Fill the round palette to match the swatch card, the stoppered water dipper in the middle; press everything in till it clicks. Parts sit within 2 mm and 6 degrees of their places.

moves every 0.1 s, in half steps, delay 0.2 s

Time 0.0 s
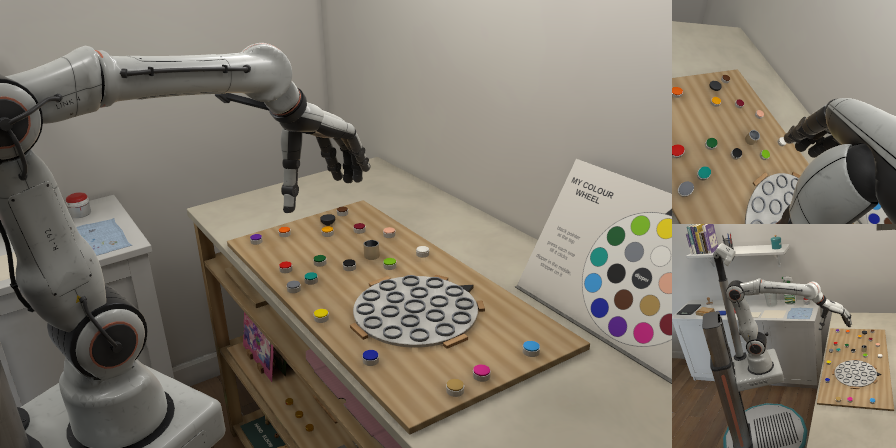C526 R484631555500600500559501581136t521485675i530648677m506649678r482650673l460647646e391558458

hold
Ri499500500m500498500
Ri497500500m500473498r500485502l500497502
Ri494500500m501437479r501441491l502469509
Ri493500499m502422446r502416458l509424494
Rm503444439r503429424l511413454
Rm502477456r501467433l506445432
R500500500m501495483r501494465l502484452
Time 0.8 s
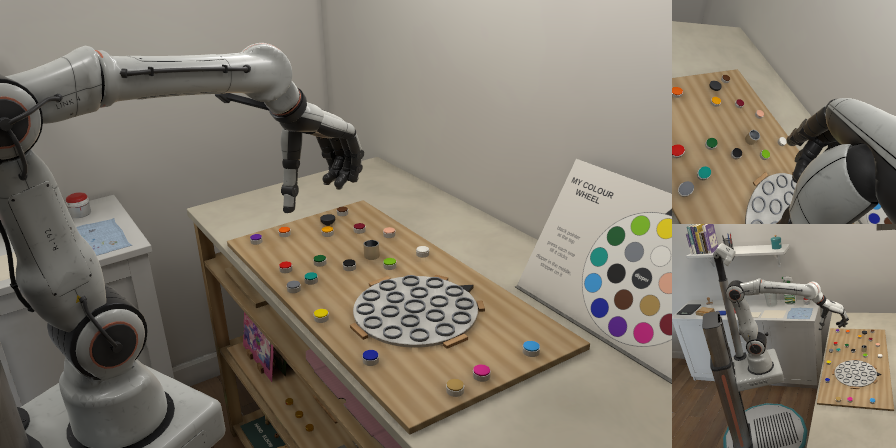C526 R484631555499600500559501581100t521484675i523644678m508567629r484563630l468570639e391558458

Rm500498491r501500492l499503479
Rm500500494r501500498l501502495
Rm500500495l501501496 B502505500
Rl501500498 B506517500
Rl500500498 B510530500
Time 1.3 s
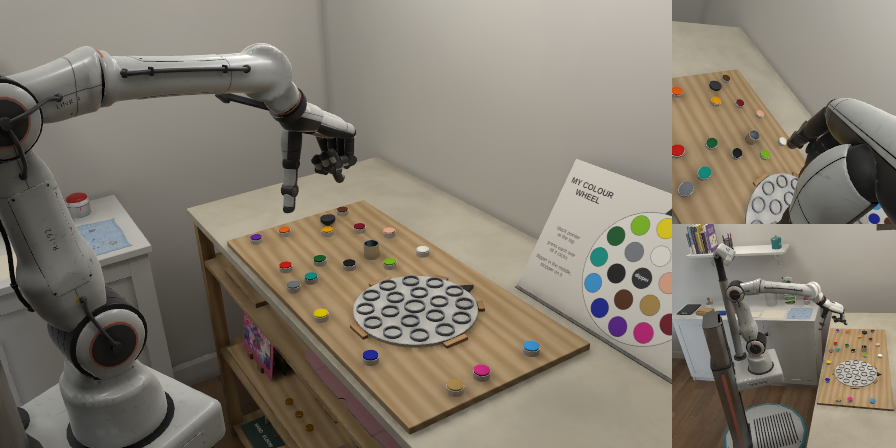C526 R484631556499600500559500581097t521484675i522643678m509562606r486557594l470556586e391558459

B512536500
B510529500
R501498497 B505515500
Rl501500500
hold
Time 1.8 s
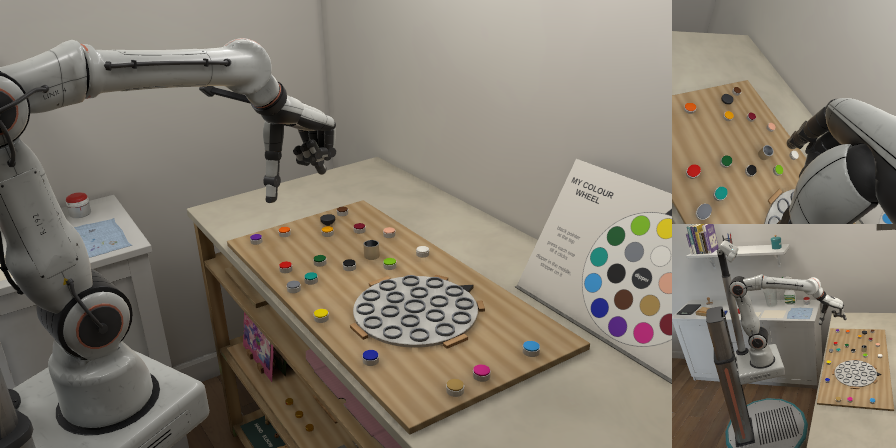C526 R475631569500600499559501581097t521484675i522643678m509562606r486557594l469556585e382558472

hold
hold
hold
hold
R502508489500504500500t500501501i499500500
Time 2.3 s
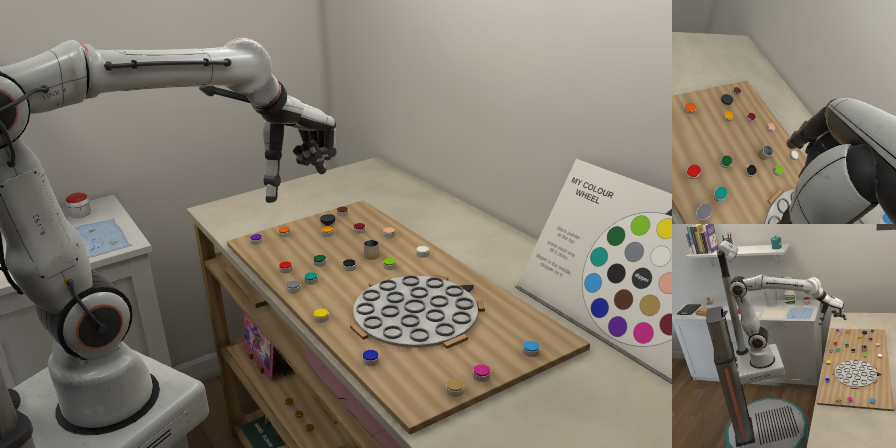C526 R475631568499600500559501581097t521484675i522643678m509562606r486557594l470556585e382558471

R505520474500510500500t500507501i500495500
R512534457502512499500t500511501i500490500
R513548444500514500500t500514501i500489500
R516566434500516500500i500490500
R518576434499520498500i500489500
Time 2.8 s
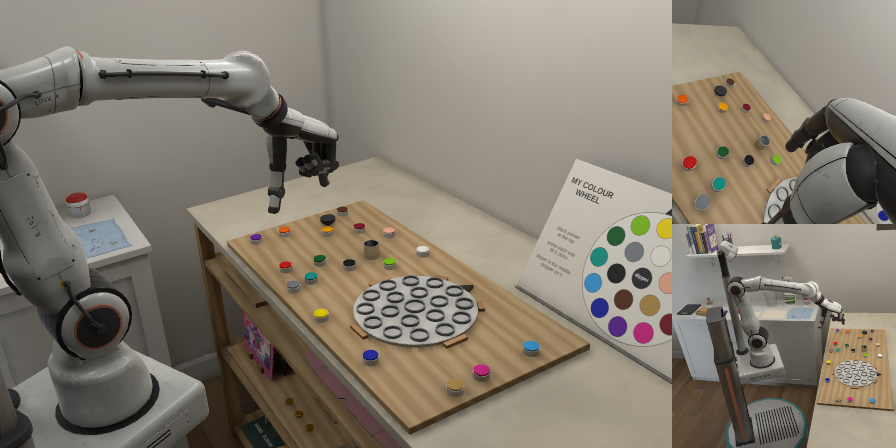C526 R477639559499600500566500575081t521495678i522633678m509562606r486557594l470556585e378559470

R516584439497522499500t500503498i500489500
R513588448497522499500t500508500i500490500
R511586462499520498500t500512500i500489500
R507578474499516498500t500512500i500489500
R503560486497510499500t500510500i500489500
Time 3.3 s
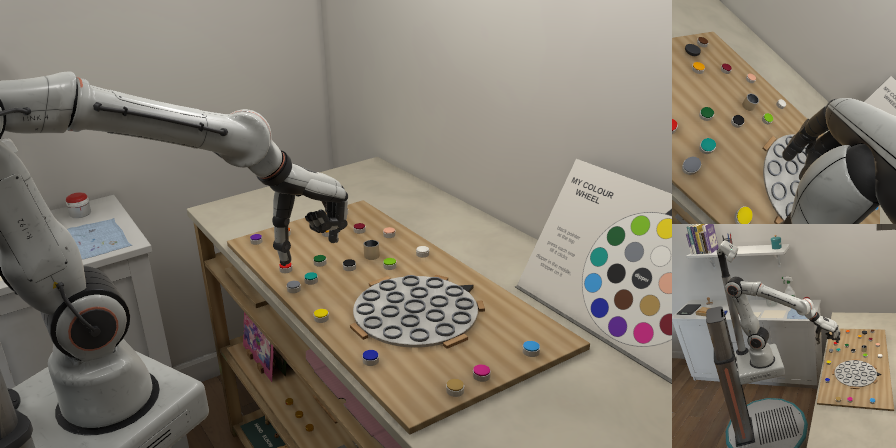C526 R481661545499600501579500561061t522507677i522617678m509562606r486557594l470556585e376559471

R500542494497506499500t500510500i500488500
R499520498t500510500i500488500
Rt500510500i500494500
Rt500510500i500495500
Rt500511500
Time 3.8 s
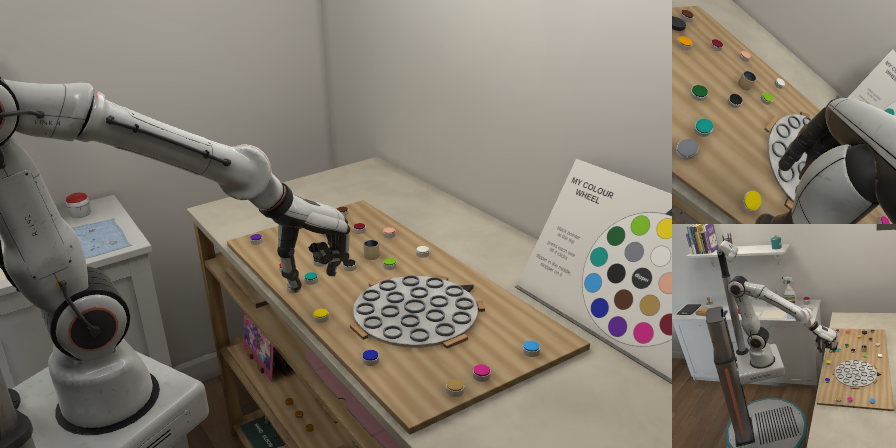C526 R481671543499600500582500557035t522525677i522600679m509561605r486557594l470556585e379558472

Rt500503500i500494499r500501499
Ri499499500
R500506500t500504500i499500500e500506500
R500520500t500510498i500493498m500500499r500500499l500500499e500520500
R500536500t500502500i500500499e500534500
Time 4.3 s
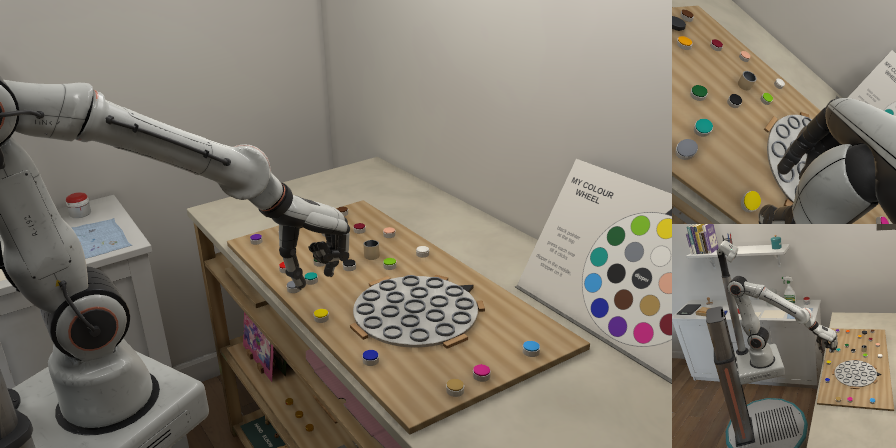C526 R481671543500600500582500557027t522531677i522597678m509561605r486557594l470556585e379559472

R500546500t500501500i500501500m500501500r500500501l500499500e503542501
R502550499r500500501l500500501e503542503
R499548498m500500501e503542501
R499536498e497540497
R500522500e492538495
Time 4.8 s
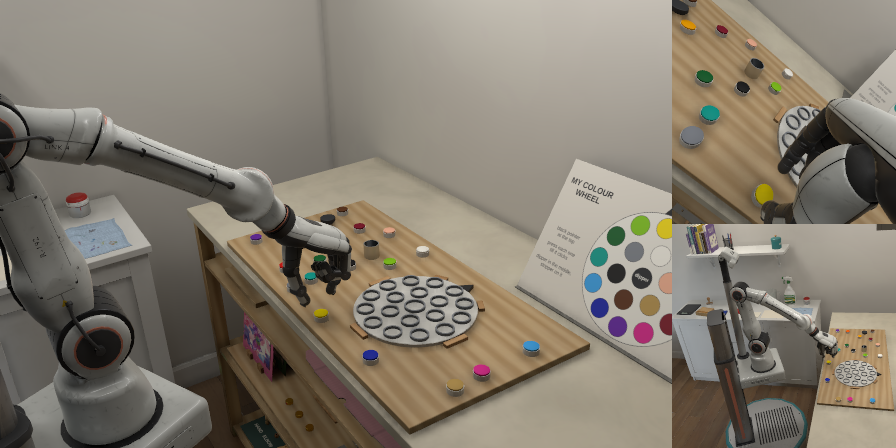C526 R481685543499600500582501557023t522536677i522597678m509562605r486557594l469556585e380569473

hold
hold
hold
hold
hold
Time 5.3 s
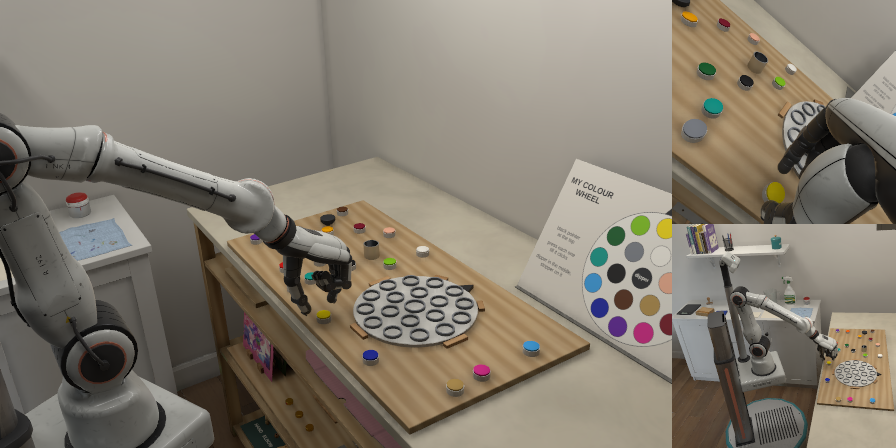C526 R481686543500600500582500557022t522536677i522597678m509562606r486557594l469556585e379574472

hold
R504498494500494500500
R510496492500486500500
R512496491500480500500
R512498491500474500500
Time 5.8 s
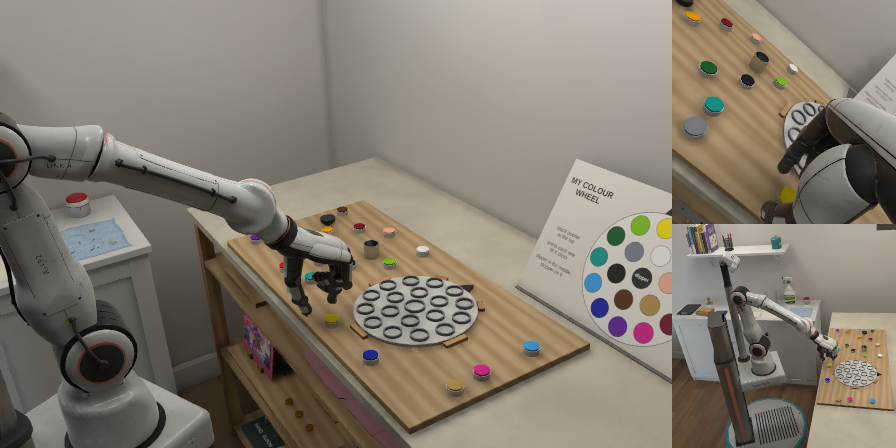C526 R482686542500600500579500561022t522536677i522597678m509562606r486557594l469556585e379574473

R511500489500472500500
R511500489500472500500
R512500491502482499500
R512500491502490499500
hold
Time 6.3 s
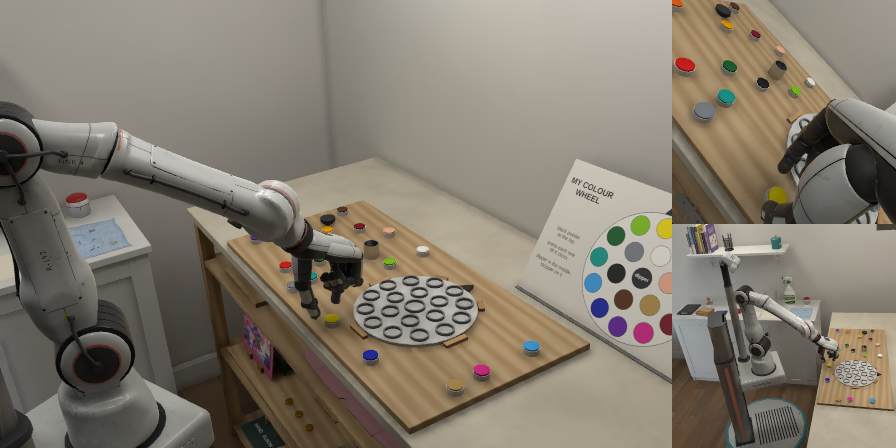C526 R485686540500600500563500578022t522536677i522597678m509562606r486557594l469556585e383573477

R503498497
hold
R499500498
hold
hold
R503498497500490500500
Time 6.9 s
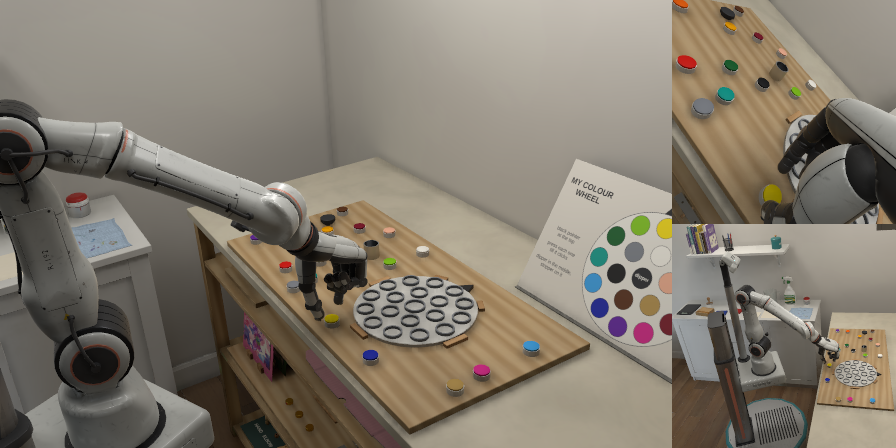C526 R486686539500600500562500579022t522536677i522597678m509562606r486557594l469556585e384573478

R504498494500478500500
R506498493500474500500
R506500493500478500500
R505500496500486500500
R501500497
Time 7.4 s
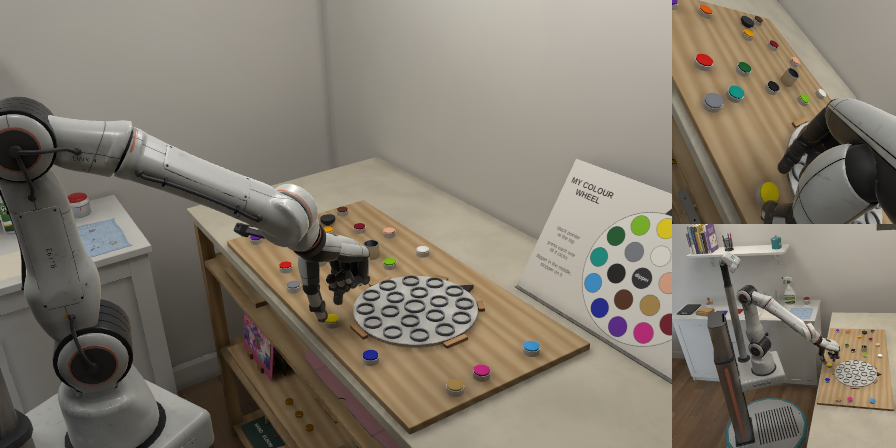C526 R487686537501600500548499588022t522536677i522597678m509562606r486557594l469556585e388573479

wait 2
Rt500498500i500502500
R500504500
R500508500
R500510500i499501500
R500508500
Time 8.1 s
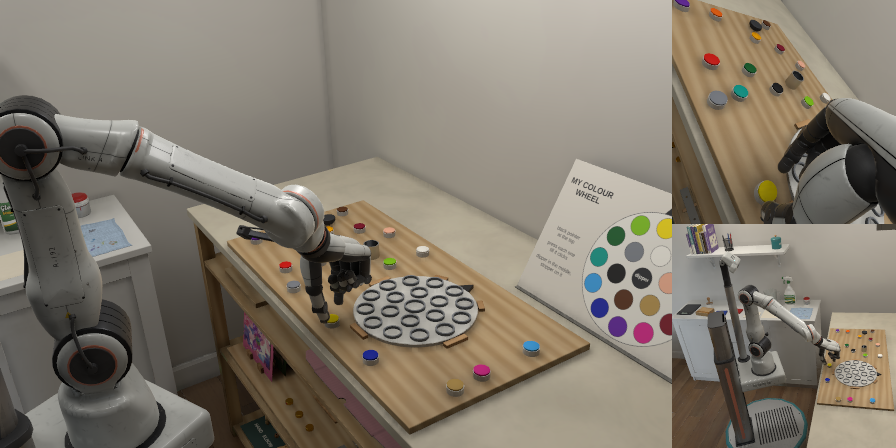C526 R488686537500600500545500589025t521534677i522598678m509562606r486557594l469556585e390573480

R499508498
R497508499
R498508501
R500510500
R500510500498500501500
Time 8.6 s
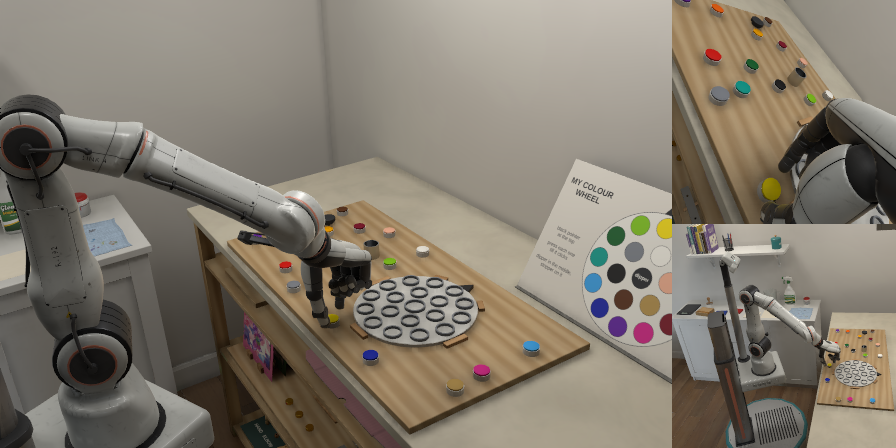C526 R487689537500600500546500589025t521534677i521599678m509562606r486557594l469556585e391573480

R499508498
R499506498500500500500
R500504500
R500504500
R500504500
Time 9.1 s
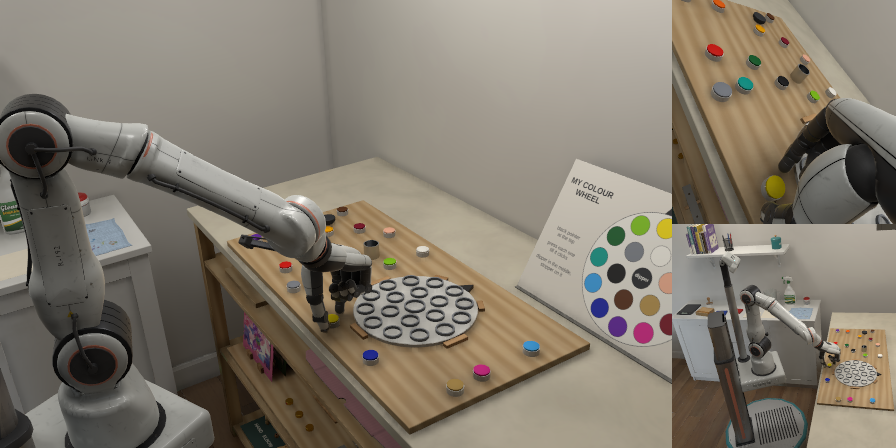C526 R487691537500600500545500589025t521534677i521599678m509562606r486557594l469556585e393573481

hold
R500504500
R498504501
R500500500
Ri500501500
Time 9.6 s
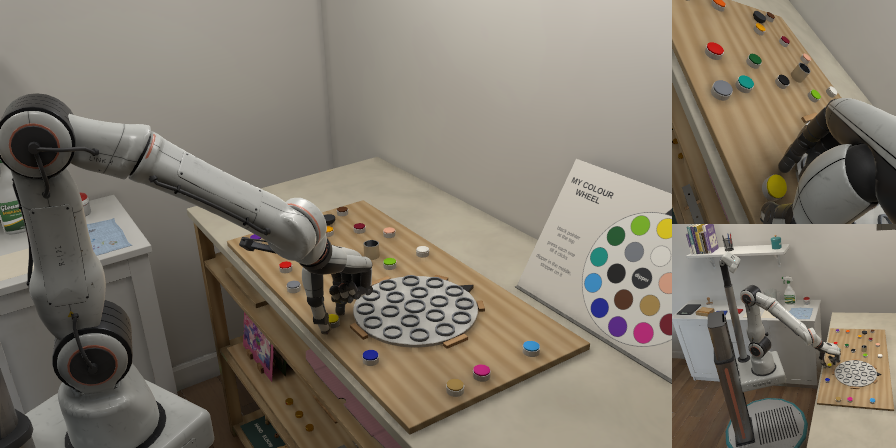C526 R488692537500600500546500589025t521534677i521598678m509562606r486557594l469556585e393573481

R499500498
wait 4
R498498501t500506500i500495500
R497496499t500512500i500489500
R497496499t500512500i500489500
Rt500502499i500497499l501500499
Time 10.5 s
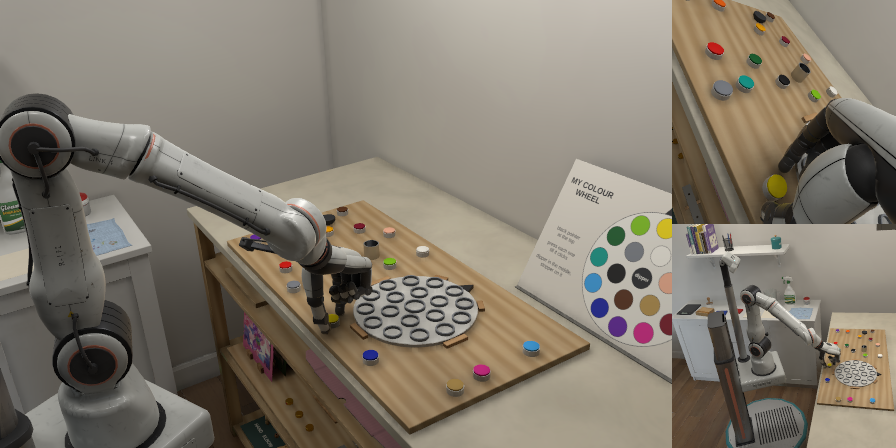C526 R487692537500600500546500589014t521542677i522592678m509562606r486557594l469556585e393573481

R500498500t500504498i500495498m500500497r500500497l501500497
Rt500508497i501491497m500499495r500500496l501501496
Rt501509498i501492498m500499495r500500496
R500498500m500500495r500500496l501501496
R500492500m500500495r500500496
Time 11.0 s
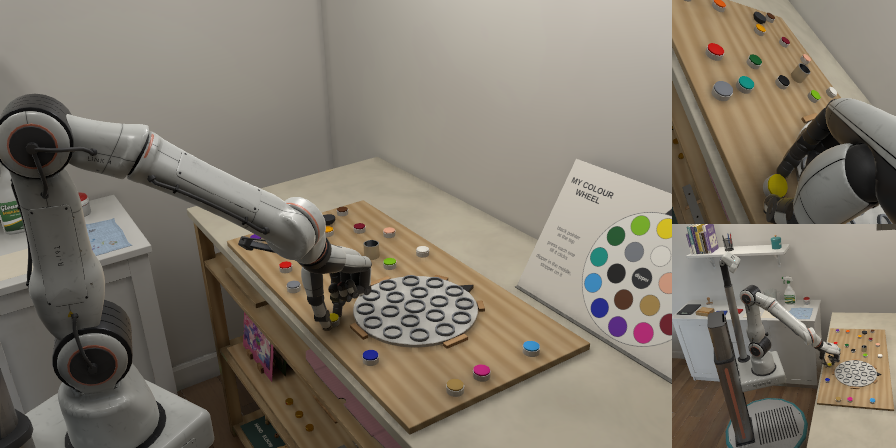C526 R487692537500600500546500589011t521543676i522589677m509561601r486557590l470556581e393573481

R500482500500502500500r500500496l501501497
R507466502500508500500m500500496r500501496l500501497
R522454507500516500500m500500496r500501496l500501497
R553462516500524500500
R582476525500528500500m500500496r499501496l500501497
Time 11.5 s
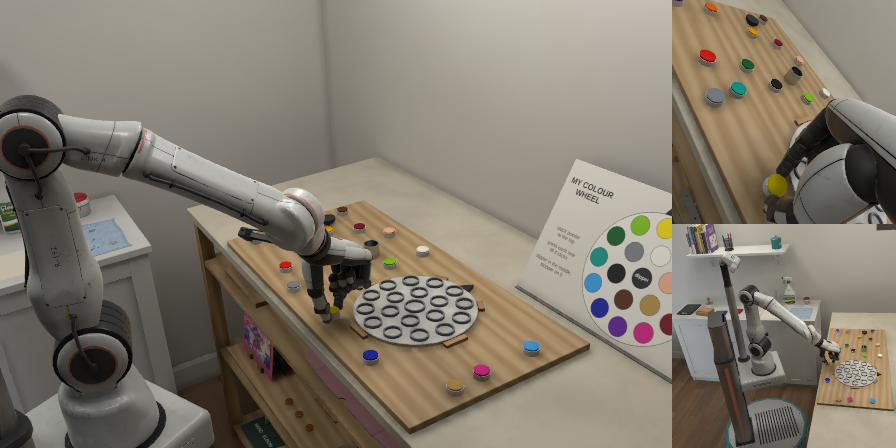C526 R491684538500600500553500585011t522543676i522589677m509562594r486558584l470558576e390573480

R595488531500530500500
R597494530499532498500m500501497r499501497l500501497
R597498532501534497500m500502498r500502498
R597498532501532497500
R597498530500530496500
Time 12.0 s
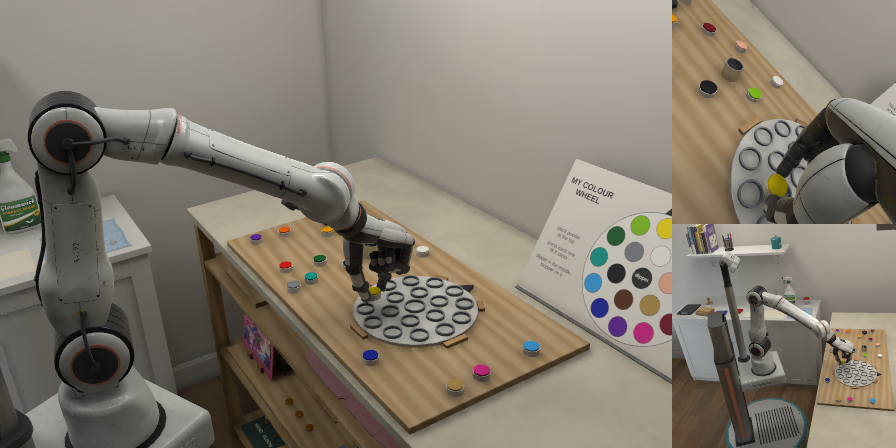C526 R514682545498600500574502567012t522543676i522590677m509563590r486559580l469559572e407574486

R597498532500532496500
R597500532500532496500
R594500529500532496500
R580504526500528496500
R563508519500524494500
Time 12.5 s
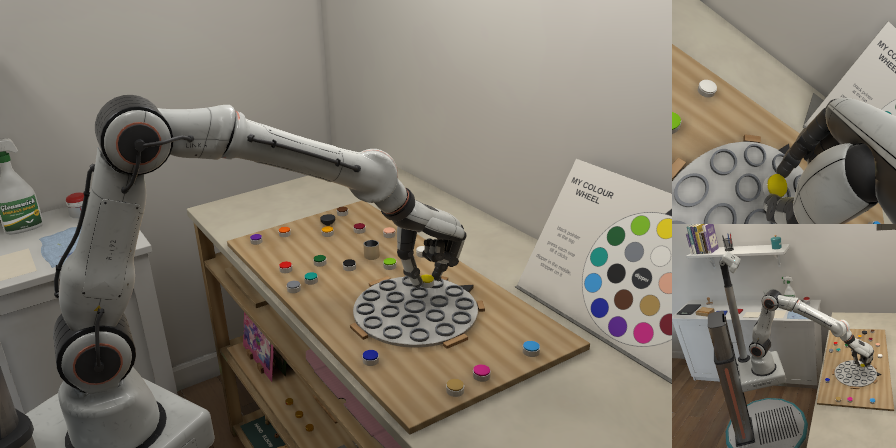C526 R541682554498600500591502542012t522543676i522590677m509564589r486560579l469559572e426580495

R538512509498516494500
R514512503499508496500
R503510501
hold
hold
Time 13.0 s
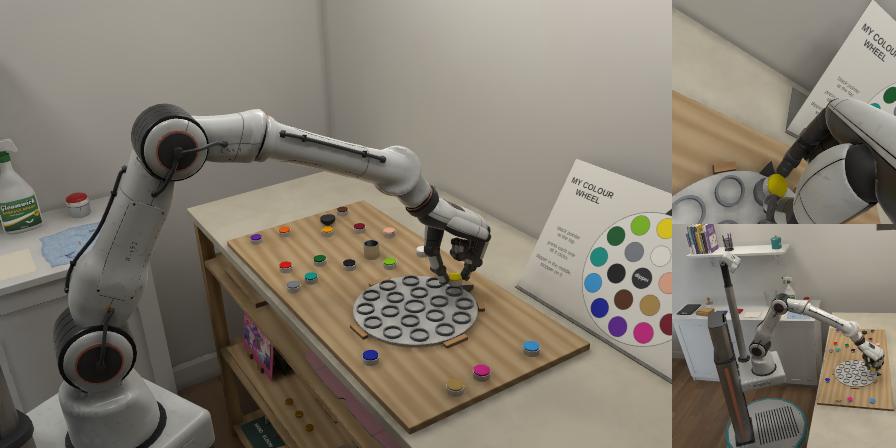C526 R551685557499600500595501530012t522543676i522590677m509564589r486560579l469559572e433585500

hold
hold
R497498497
R497496497
R497496497
hold
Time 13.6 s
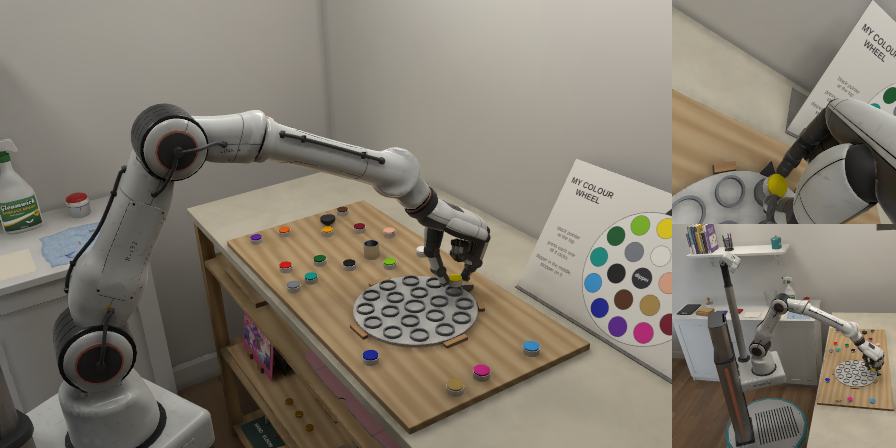C526 R551685556500600500595500530012t522543676i522590677m509564589r486560579l469559572e433584500

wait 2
R497506499t501514497i502488497m500500501r499501501l500500501
R496516500t502520494i503482494
R496522500i503481494r500501500
R499518498t502520494i503480494m500501499r500501499l501500500
R499518498t501520494
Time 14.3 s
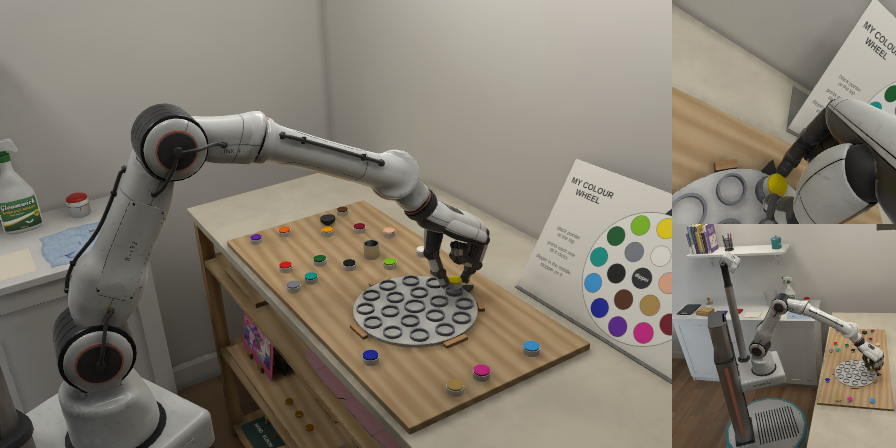C526 R550688556500600500595500530011t522545676i522590677m509563590r485561580l468559573e434585500

R497518497
R495522498
R495530498
R495530498
hold
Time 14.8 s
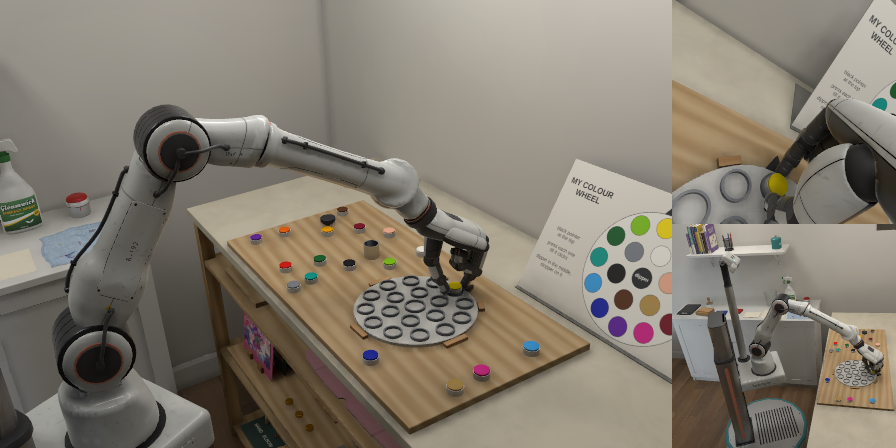C526 R551690556501600500595499530011t522545676i522589677m509564589r486561580l469560573e434585500

R495530498
hold
R495528498t502515496i502485496
R495514498t501505499i501495499
R497500497t500499500i500501500
R497496499t500498500i500501500
R497494499t500498500i500501500
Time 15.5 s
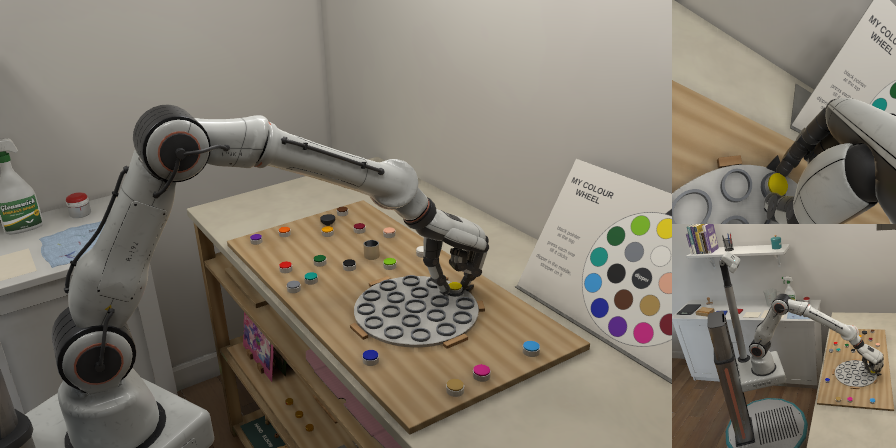C526 R551690556500600500595500530013t522544676i522592678m509564589r486561580l469560573e434585500

R497492499t500498500i500501500
R497486499
R496468500
R489454504502496499500t500498500i500501500
R462458523500494500500t500496500i500502500m500498505r500499502l500499502
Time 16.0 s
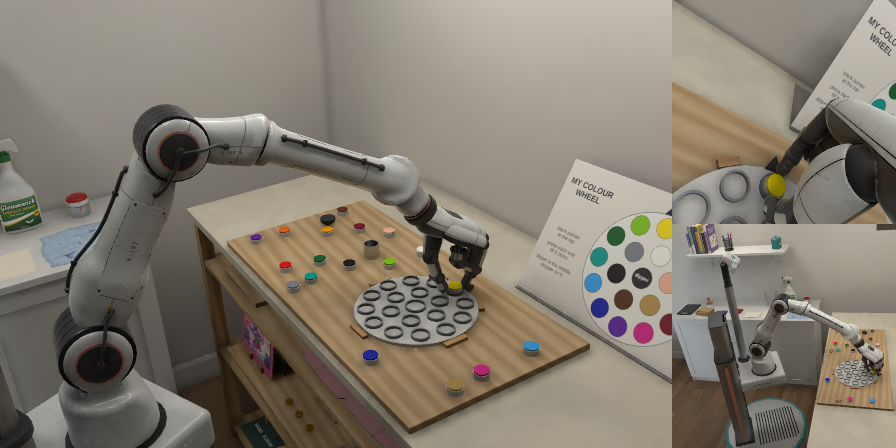C526 R550686556500600500595500531016t521542676i522593678m509564589r486561580l469560573e433584500

R431470543500494500500t500496500i499503500m500499508r500500505l501497507
R414484556500494500500t500496501m499499508r500498505l500498505
R412494556500494500500i499502500m499501506r500497509l501498507
R413500554499494503500m499501505l501499506
R411500554499492503500m500500503r500499506
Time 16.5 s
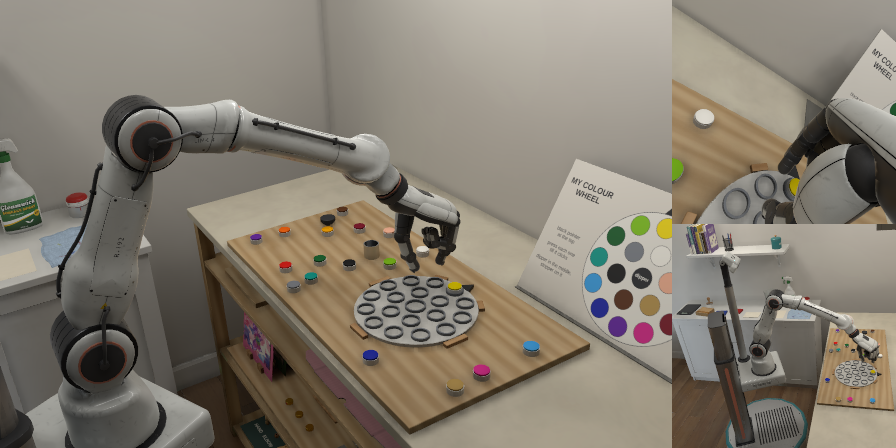C526 R531680569501600500593499536023t521536677i521597678m509563598r486558588l469556580e422579499

R408498558501492502500m500500503r500500503
R411498554501494502500m500500503r500500503l501500501
R411502554501494502500m500500503
R415504553501494502500m500500503
R426510547501494502500
